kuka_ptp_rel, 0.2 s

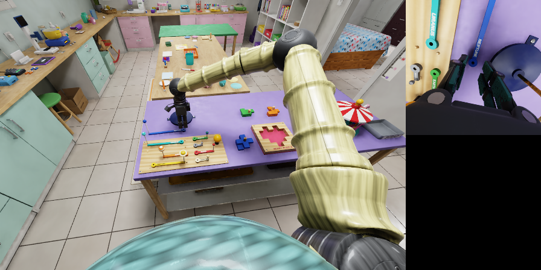R joints 109 26 52 90 -71 -61 -29, 812 -98 58, 0 0 -100, 99 -13 0, 34. Torso joints 597. Base. Camera 127 -23 677, 66 -19 -73, -28 -96 0

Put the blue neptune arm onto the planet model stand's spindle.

PTP_REL {A1 -1.78, A2 -0.14, A3 -0.15, A4 -0.30, A5 -1.47, A6 1.12, A7 0.57}
